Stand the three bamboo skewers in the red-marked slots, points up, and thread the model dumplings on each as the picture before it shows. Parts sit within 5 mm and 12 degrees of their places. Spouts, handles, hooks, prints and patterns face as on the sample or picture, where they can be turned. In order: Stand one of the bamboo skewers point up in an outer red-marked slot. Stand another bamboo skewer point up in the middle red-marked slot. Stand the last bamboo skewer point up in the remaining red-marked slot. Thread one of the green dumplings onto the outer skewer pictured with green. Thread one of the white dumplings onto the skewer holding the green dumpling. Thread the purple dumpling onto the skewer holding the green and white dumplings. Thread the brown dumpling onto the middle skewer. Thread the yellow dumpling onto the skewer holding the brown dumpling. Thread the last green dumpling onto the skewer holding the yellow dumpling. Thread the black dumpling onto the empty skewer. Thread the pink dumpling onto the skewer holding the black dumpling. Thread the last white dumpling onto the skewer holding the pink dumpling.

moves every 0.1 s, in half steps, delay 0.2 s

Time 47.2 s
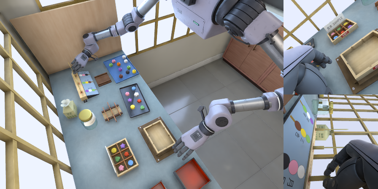C553 R378693443424550459525464410000t515536624i521554626m505545562r488543556l472540551e477636496 L547685316500600500588500547096t515512623i526395624m505394625r484394622l460398603e645611339

R500512500
R500510500
R500510500
R500510500
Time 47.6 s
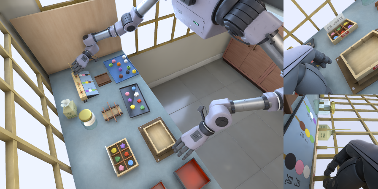C553 R378695443423550459525464410000t515536624i521554626m505545562r488543556l472540551e475635494 L547685316500600500588500547096t515512623i526395624m505394625r484394622l460398603e645611339

hold
R500498500
hold
R500500500
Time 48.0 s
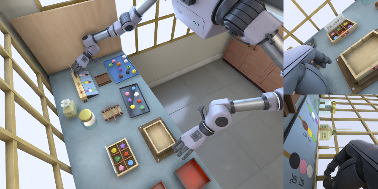C553 R378696443424550459525464410000t515536624i521554626m505545562r488543556l472540551e473634493 L547685316500600500588500547096t515512623i526395624m505394625r484394622l460398603e645611339

hold
hold
hold
R500500500t502506498i500493497
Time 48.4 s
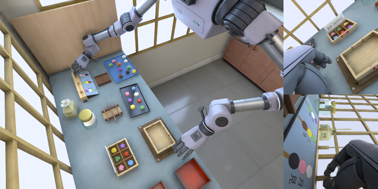C553 R378696443424550459525464410000t515536624i521554626m505545562r488543556l472540551e474634493 L547685316500600500588500547096t515512623i526395624m505394625r484394622l460398603e645611339

R502500502500498500500t500501500i500499500
Rt500499500i500501500
hold
Rt500499500i500501500
R502500500
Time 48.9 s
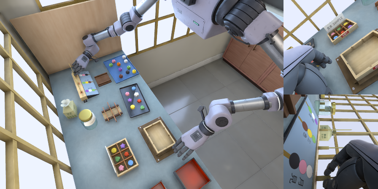C553 R378696443424550458526464410000t514535624i521556626m505545562r488543556l472540551e473634493 L547685316500600500588500547096t515512623i526395624m505394625r484394622l460398603e645611339

R514498509500502500500t501496500i501505500
R531494517500502498500t501492500i501509500m500499505r500498504l500498504
R559490528502500490500t500489500i501511500m500499506r500499505l500499504
R577482533503500480500t500488500i501511500m500501507r500499505l500499504
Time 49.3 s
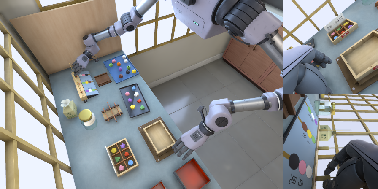C553 R380696444424550459525464410004t515532624i521559626m505545563r488543556l472540551e480639498 L546685316500600500588500547096t515512623i526395624m505394625r484394622l460398603e645611339

R593480531505498466500t500489500i501511500m500500506r500499505l500499504
R599482526508498452500t500491500i501509500m500500505r500499505l500499504
R591486521508502446500t500495500m500499504r500499504l500499503
R587488519510508444500t500498500l500499502
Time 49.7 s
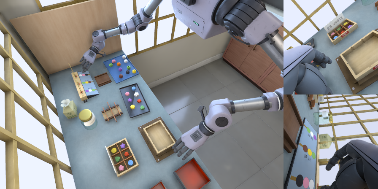C553 R398693451435566461519464409025t515519624i523573626m505544571r489541563l473538557e498645516 L547685316500600500588500547096t515512623i526395624m505394625r484394622l460398603e645611339

R582490515512512444500
R576492513514516446500
R574492513514524448500
R574494515514532454500
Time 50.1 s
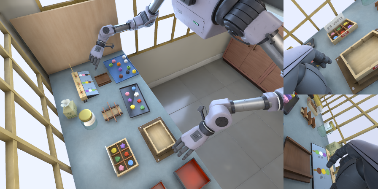C553 R418692456465589471498469405029t515515624i523577626m505543574r489540566l473537559e507644524 L547685316500600500588500547096t515512623i526395624m505394625r484394622l460398603e645611339

R574496515512538458500
R576496515509542460500
R578498515507544464500
R581498517505548468500
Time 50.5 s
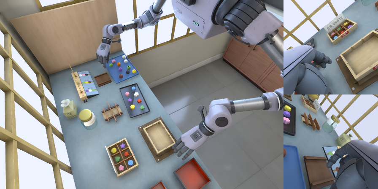C553 R435691460492599486467484407029t515515624i523577626m505543574r489540566l473537559e518645528 L547685316500600500588500547096t515512623i526395624m505394625r484394622l460398603e645611339

R589500521499552474500
R595504523495554480500
R591520521495548484500
R581536519494540488500
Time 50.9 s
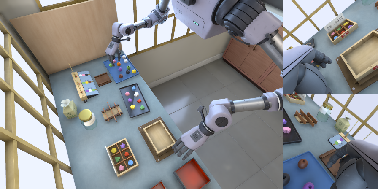C553 R454690465508599488433496426029t515515624i523577626m505543574r489540566l473537559e536643534 L546685316500600500588500547096t515512623i526395624m505394625r484394622l460398603e645611339

R552542512496524492500
R524538505498512496500
R504522500
hold
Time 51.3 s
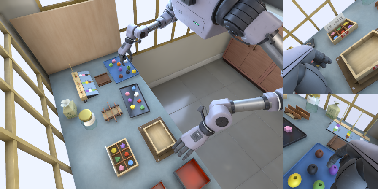C553 R469698468512598482417500444029t515515624i523577626m505543574r489540566l473537559e553642531 L547685316500600500588500547096t515512623i526395624m505394625r484394622l460398603e645611339

hold
R500500502
R500502500t500502500i500497500
R498514500t500506500i499494500
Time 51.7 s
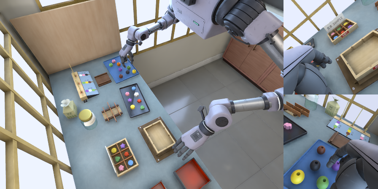C553 R469699468512598482416500445029t515515624i523577626m505543574r489540566l473537559e553642530 L547685316500600500588500547096t515512623i526395624m505394625r484394622l460398603e645611339

R498528500i499493500
R498532498t500505500i499493500
R500528498t500504500i499493500
R500516500t500504500i499493500
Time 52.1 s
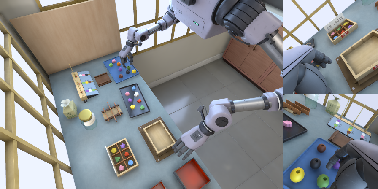C553 R468703468513598482416500445021t515520624i523570626m505543574r489540566l473537559e553644528 L547685316500600500588500547096t515512623i526395624m505394625r484394622l460398603e645611339

Rt500504500i499493499
Rt500505500i499493499
Rt501503499i500495498
Rt501508498i499492497m500500498r500500498l500501499
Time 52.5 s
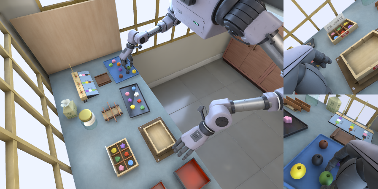C553 R468706468512597482416500445015t515524625i522563626m505543574r489540566l473537559e554644526 L547685316500600500588500547096t515512623i526395624m505394625r484394622l460398603e645611339

Rt501512497i499488496m500500497r500500497l500500497
Rt501513497m500500497
R500498500m500500497r500500497l500500498
R500484500t503512497m500500497r500500497l500500498
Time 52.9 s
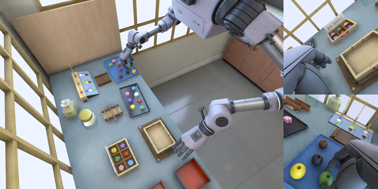C553 R468706468512598482416500445013t514524624i522562625m505543572r489540564l473538558e554644527 L547685316500600500588500547096t515512623i526395624m505394625r484394622l460398603e645611339

R498466498m500500497l500500498
R486442489m500500497r500500497l500500498
R471426479
R445424460t503511498m500500497r500501497l500501498
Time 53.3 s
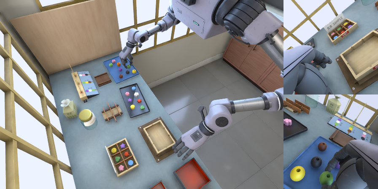C553 R468701468512598482416500445013t514525624i522562626m505544568r489540560l473537555e552644529 L547685316500600500588500547096t515512623i526395624m505394625r484394622l460398603e645611339

R426434445
R412444433m500500497r500501498l500501498
R408452431
R408458431
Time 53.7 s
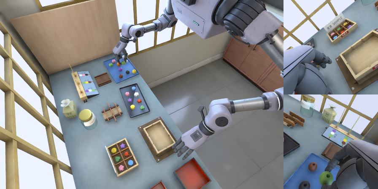C553 R455686458512598482416500445013t514525624i522562626m505544565r488541557l473538553e537652517 L547685316500600500588500547096t515512623i526395624m505394625r484394622l460398603e645611339

R408460431m500501499r500501499l500501499
R406458431
R408458433
R408460431
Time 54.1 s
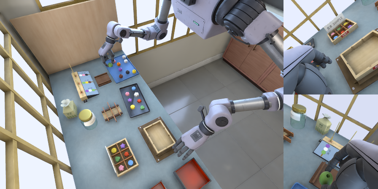C553 R436677443513597481416501445013t514525624i522562626m505544563r488542556l472539552e517656493 L547685316500600500588500547096t515512623i526395624m505394625r484394622l460398603e645611339

R408462431
R406466431
R406472431
R412484433
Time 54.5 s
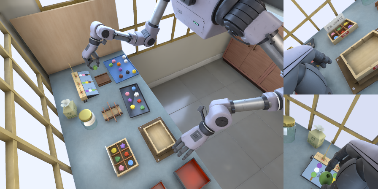C553 R416668428513597482417501445014t514525624i522562626m505544563r488543556l472540551e498650473 L547685316500600500588500547096t515512623i526395624m505394625r484394622l460398603e645611339

R422494441
R441500458
R463504473
R482504487
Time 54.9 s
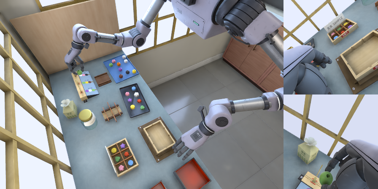C553 R398665414513597482417501445014t514525624i522562626m505544563r488543556l472540551e484639461 L547685316500600500588500547096t515512623i526395624m505394625r484394622l460398603e645611339

R494502496
hold
R500502502
hold
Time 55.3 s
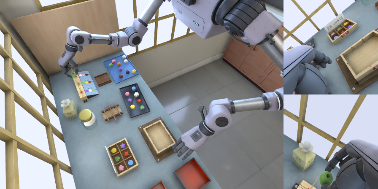C553 R394665411513598482416501445014t514525624i522562626m505544563r488543556l472540551e482637459 L547685316500600500588500547096t515512623i526395624m505394625r484394622l460398603e645611339

hold
R502500492
R505502484
R505504480
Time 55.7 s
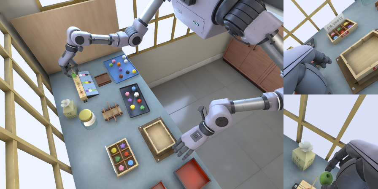C553 R394666411512598482416500445014t514525624i522562626m505544563r488543556l472540551e483637459 L547685316500600500588500547096t515512623i526395624m505394625r484394622l460398603e645611339

R505504482
R502506490
R500508494
R500514498
